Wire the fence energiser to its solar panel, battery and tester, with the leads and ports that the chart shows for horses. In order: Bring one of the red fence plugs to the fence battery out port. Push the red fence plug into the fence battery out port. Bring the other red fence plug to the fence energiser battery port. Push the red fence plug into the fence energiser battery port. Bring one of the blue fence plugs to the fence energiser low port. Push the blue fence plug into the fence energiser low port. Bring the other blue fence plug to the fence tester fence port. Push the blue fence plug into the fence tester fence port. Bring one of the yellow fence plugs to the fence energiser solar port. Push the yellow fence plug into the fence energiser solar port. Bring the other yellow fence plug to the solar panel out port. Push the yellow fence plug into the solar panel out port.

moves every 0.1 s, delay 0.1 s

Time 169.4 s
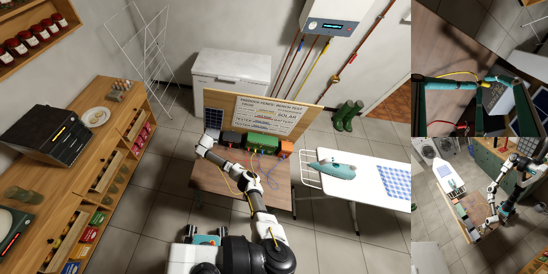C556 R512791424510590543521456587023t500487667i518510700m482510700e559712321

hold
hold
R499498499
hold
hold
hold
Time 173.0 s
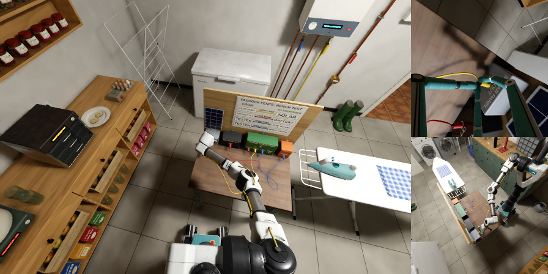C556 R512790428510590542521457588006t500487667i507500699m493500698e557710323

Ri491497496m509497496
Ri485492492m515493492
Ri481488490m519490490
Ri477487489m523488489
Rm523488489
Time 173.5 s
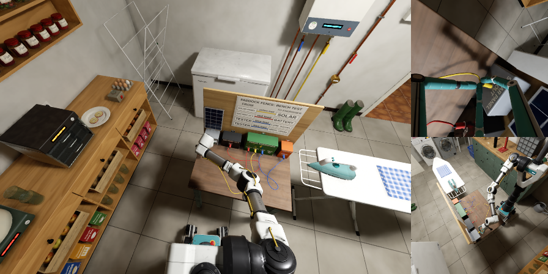C556 R512791426510590543521456588007t500487667i508504699m493503698e558711321

R498499496i498500495m502500496
Ri509507497m491507497
Ri509507497m491507497
Ri514507499m488508499
Ri507504503m491505503
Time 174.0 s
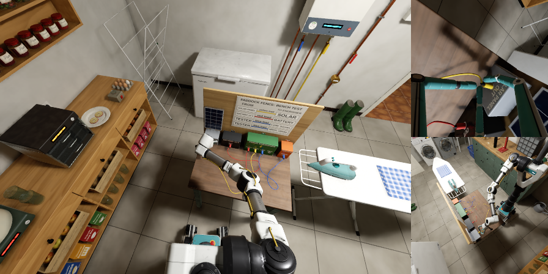C556 R512791426510590542521456588019t500487667i516510696m486508695e558712321

Ri502501503m496502504
Ri498499503
Ri497498501
Rm501499501
hold
hold
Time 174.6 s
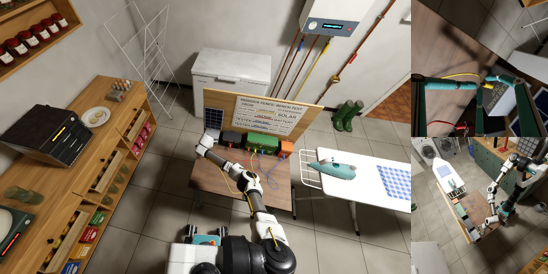C556 R512791426510590542521457588026t500487667i519511699m480511699e558712321

R499495498
R499490498
R499481496
R498472495e512492505
R497463492e516490505
R496456487e518490505
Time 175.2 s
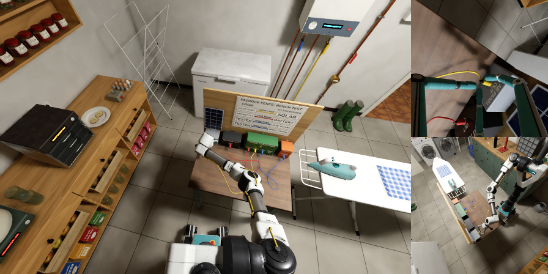C556 R512787425510590542521456588026t500487667i519511699m481511700e560711322

R495454479e520492503
R492453470
R490456461
R488458453
R487460449
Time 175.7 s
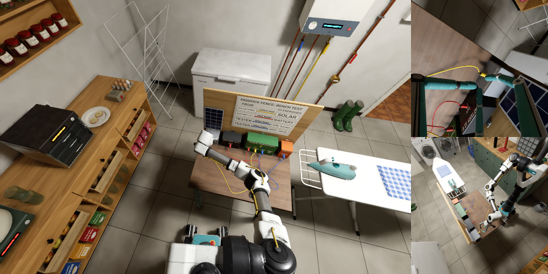C556 R510770417510590543521456588026t500487667i519511699m481511700e568708322

R487462446e515503495
R487463447e511502496
R487465449e508501497
R489469454
R490474461
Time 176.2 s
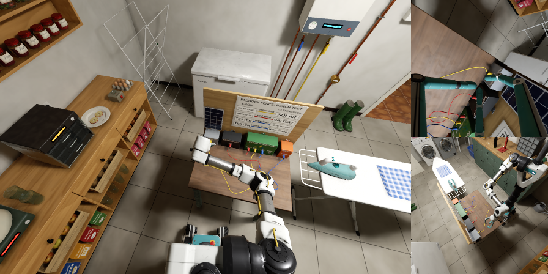C556 R505756398510590543520456587025t500487667i519511699m481511700e574710320

R492481471
R494487480
R496492489
hold
hold
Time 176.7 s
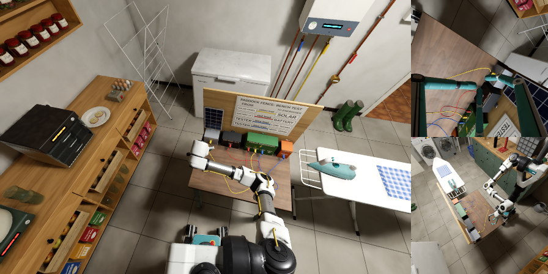C556 R503749387510590543520456588025t500487667i519511699m481511700e574711320

hold
hold
hold
hold
hold
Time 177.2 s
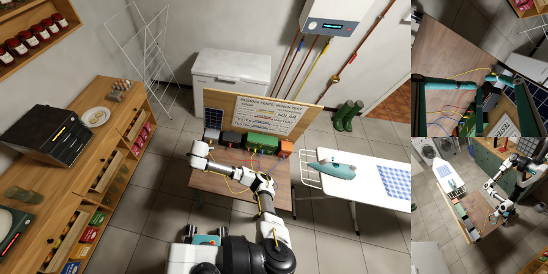C556 R502749387510590542521457588025t500487667i519511699m481511700e574711320

hold
hold
hold
hold
hold
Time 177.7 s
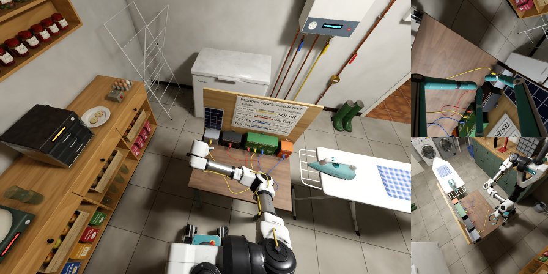C556 R502749387510590542521457588025t500487667i519511699m481511700e574711320

done
